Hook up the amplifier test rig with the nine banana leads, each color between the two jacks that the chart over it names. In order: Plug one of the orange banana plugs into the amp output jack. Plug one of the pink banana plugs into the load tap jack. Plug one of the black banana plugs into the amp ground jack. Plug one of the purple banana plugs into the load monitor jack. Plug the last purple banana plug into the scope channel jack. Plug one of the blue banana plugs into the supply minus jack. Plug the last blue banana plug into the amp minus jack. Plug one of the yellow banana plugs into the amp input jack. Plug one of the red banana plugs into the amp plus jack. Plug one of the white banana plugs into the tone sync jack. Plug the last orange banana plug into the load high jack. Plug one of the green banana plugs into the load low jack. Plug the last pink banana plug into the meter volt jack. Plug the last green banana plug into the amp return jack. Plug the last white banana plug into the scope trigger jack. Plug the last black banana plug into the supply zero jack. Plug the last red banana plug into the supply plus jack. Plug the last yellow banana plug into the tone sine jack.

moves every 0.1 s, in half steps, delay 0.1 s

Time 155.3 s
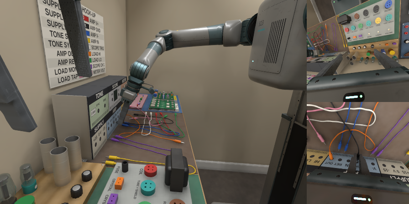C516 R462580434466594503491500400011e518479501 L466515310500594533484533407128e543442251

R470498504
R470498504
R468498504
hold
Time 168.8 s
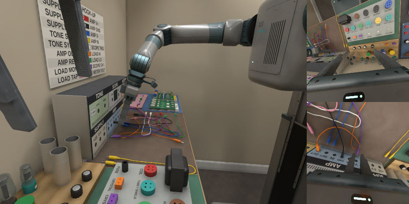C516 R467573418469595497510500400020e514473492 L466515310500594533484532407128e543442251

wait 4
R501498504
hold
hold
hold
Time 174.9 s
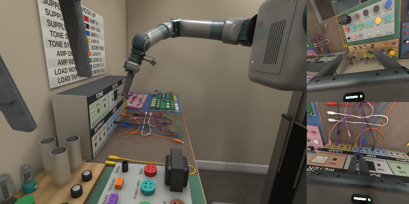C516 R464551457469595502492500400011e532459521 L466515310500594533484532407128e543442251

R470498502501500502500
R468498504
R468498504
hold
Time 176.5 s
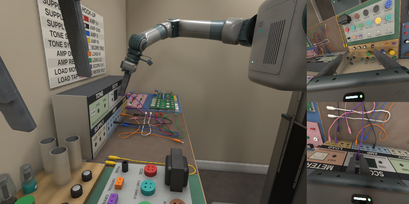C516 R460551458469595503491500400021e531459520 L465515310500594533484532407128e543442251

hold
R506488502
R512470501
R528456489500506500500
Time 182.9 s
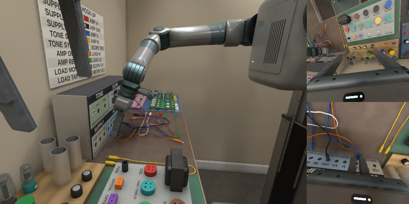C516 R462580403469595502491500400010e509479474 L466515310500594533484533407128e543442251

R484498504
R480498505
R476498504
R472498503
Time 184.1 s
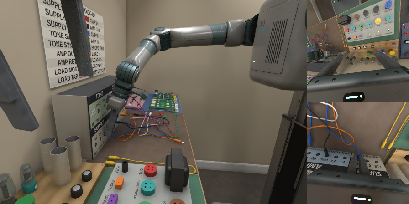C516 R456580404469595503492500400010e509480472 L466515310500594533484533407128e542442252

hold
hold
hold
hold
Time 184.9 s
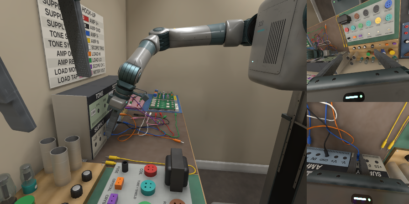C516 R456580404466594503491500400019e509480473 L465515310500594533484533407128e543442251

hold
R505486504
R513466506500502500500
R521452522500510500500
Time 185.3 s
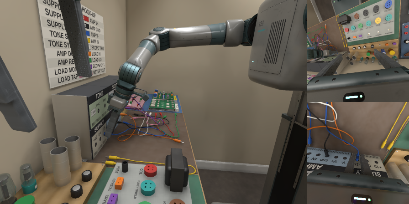C516 R457580403466594503491500400020e509480473 L466515310500594533484533407128e543442251

R527452553500522500500
R527466582501534498500
R525482606501542498500
R522492616499546498500
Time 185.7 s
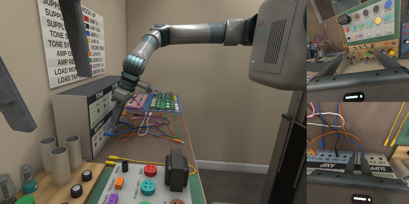C516 R460573412467594507479500402020e510475479 L466515310500594533484533407128e543442251

R523498620499548498500e522494572
R522498622499548498500e521494566
R523500620499550498500
R521500614499546498500
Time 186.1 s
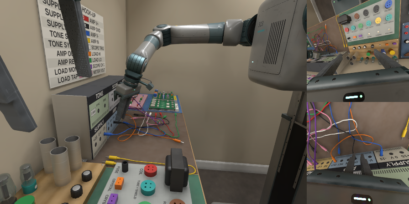C516 R464573431471595514454499411020e514473491 L465515310500594533484533407128e543442251

R517498602499542498500
R515500581501532498500
R513500558501524498500
R509500536
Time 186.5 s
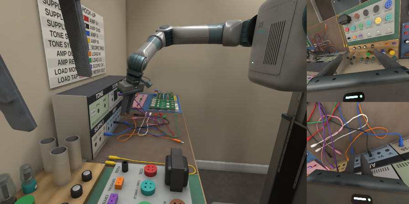C516 R467573446476595520435499424020e518473502 L466515310500594533484533407128e543443251

R505498520500508500500
hold
hold
hold
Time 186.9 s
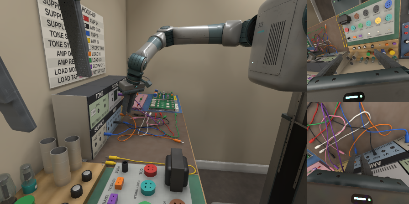C516 R467573450477595521432500427020e520473504 L466515310500594533484533407128e543443251

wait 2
R500518506500500500506
R497538510
R492558514
R488564515
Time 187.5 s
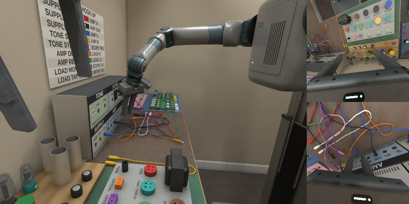C516 R467576451477595521432500427026e520475504 L466515310500594533484533407128e543443251

R493558519
R501546519
R508534517
R510526515
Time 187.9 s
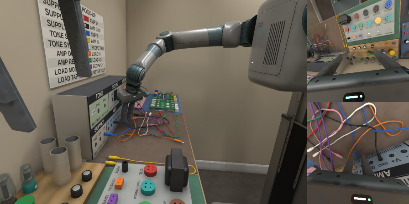C516 R466585453477595521432500427026e520481504 L465515310500594533484533407128e543443251

R507522512
R504518509
R500514506
hold
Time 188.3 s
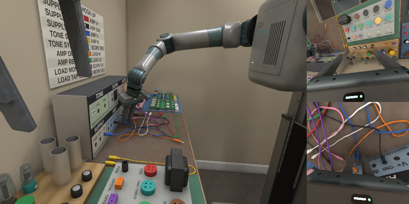C516 R466589455477595521432500427026e520483504 L466515310500594533484533407128e543443251

hold
R503502503
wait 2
R501500502500500500474
hold
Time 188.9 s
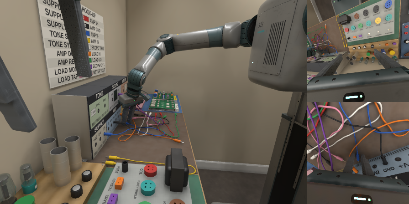C516 R466590455477595521432500427026e520484504 L466515310500594533484533407128e543443251

hold
hold
hold
hold
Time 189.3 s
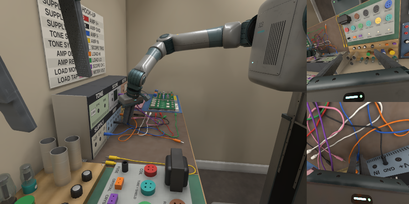C516 R466590455477595522432500427011e520484504 L466515310500594533484533407128e543443251

R504488499
R510468494
R516440486498498499500
R522410473498496499500e498442506
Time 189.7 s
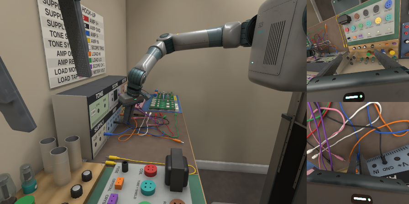C516 R467588454477595522432500427011e520483504 L465515310500594533484533407128e543443251

R522406456500486500500e493442494
R518424436500474500500e486448477
R509452422500462500500
R503478416500456500500
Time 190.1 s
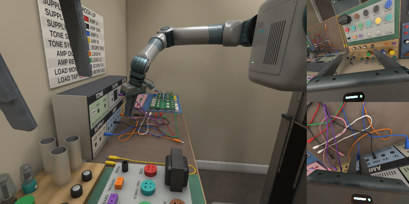C516 R470574447475595519439500421011e520474504 L466515310500594533484532407128e543443251

R499490413500454500500
R497498414500452500500
R495506414500452500500
R490516414498452499500
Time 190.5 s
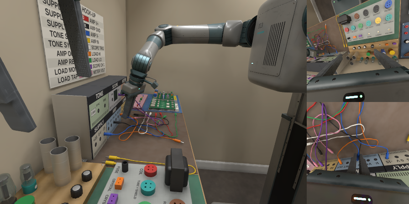C516 R469573433471595512461500408011e516472497 L465515310500594533484533407128e543443251

R487528420498456499500
R484534429498462499500
R484532446499472502500
R485522463499480502500
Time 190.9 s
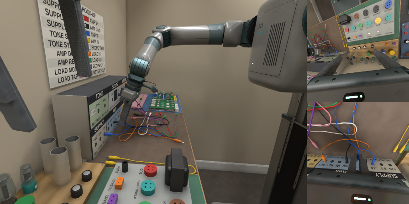C516 R466577420470595505484500401011e513475490 L465515310500594533484532407128e543443251

R489514480
R492506490
hold
hold
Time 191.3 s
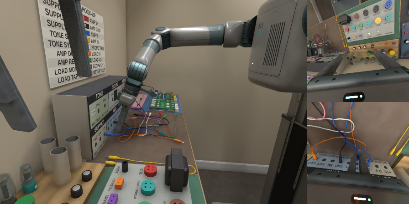C516 R464580416469595503491500400011e512478486 L466515310500594533484532407128e543443251

hold
hold
hold
R499496502
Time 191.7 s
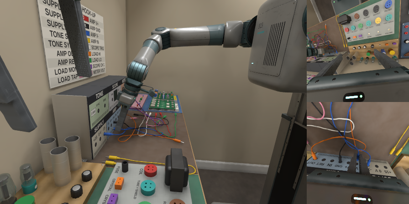C516 R464580416469595503491500400011e512478485 L466515310500594533484533407128e543443251

R498496501500498500500
R489496501
R485498502
R479498502
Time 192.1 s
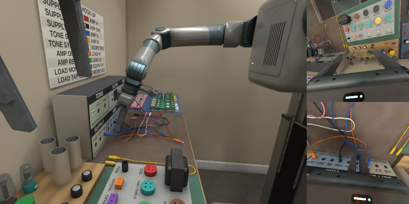C516 R463580416469595503491500400011e512478485 L466515310500594533484533407128e543443251

R476498504
R474498503
R470496504
R468496504
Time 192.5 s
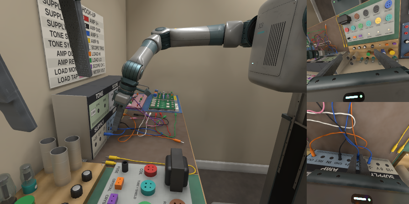C516 R459580416470595503492500400011e512478484 L466515310500594533484533407128e543443251

R468496504
R468498504
R474498503
R491496502
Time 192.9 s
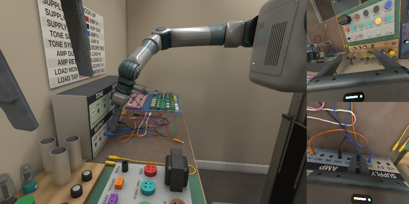C516 R458580416472596503491501400011e511479483 L466515310500594533484532407128e543443252

R504496501
R506496502498500506500
hold
hold
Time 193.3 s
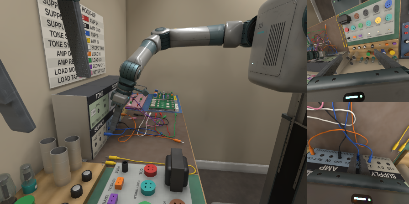C516 R458580416470595503491500400011e511479484 L465515310500594533484533407128e543443252

hold
hold
hold
R504496501499500502510
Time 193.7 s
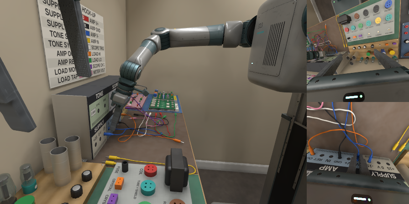C516 R458580416470595503491500400011e511478484 L465515310500594533484533407128e543443251

hold
hold
hold
R506488500
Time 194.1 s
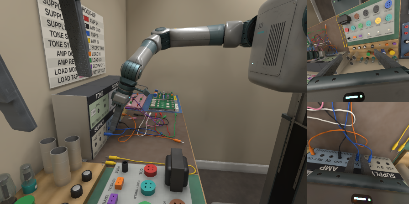C516 R458580416469595502491500400021e512478484 L466515310500594533484533407128e543443251

R513468497
R522454479500502500500
R533454449
R540468416500504500500
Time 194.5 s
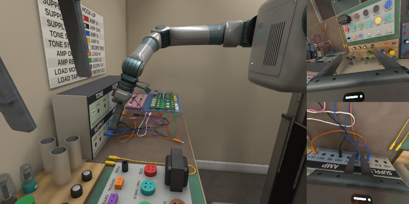C516 R460575415469595502491500400021e512476485 L465515310500594533484533407128e543443251

R543484389500504500500
R542494377500506500500
R543498373500506500500
R541498381500506500500
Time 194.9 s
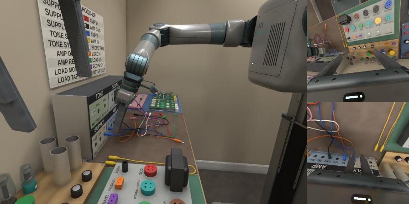C516 R466573397469595503488500401021e509475473 L466515310500594533484533407128e543443251

R537498396
R528498421e498504418
R521498446500502500500e500504446
R513498468e501504467
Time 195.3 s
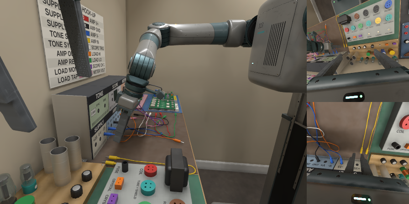C516 R471573380469595505486500401021e507477457 L466515310500594533484533407128e543443252

Re501508482
R504498495
hold
hold
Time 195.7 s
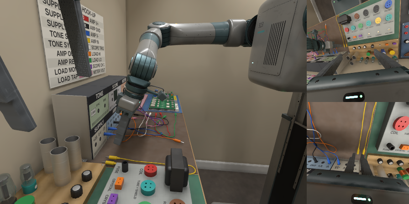C516 R472573377469595505485500401021e507477452 L465515310500594533484533407128e543443252

hold
R502498501
hold
R501502502
R495518503
R489538503
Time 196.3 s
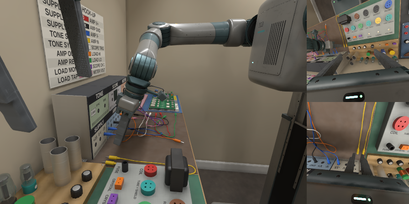C516 R472573377469595505485500401021e507477452 L466515310500594533484533407128e543443251

R484560504500498500500
R482570503
R484566504
R491554502
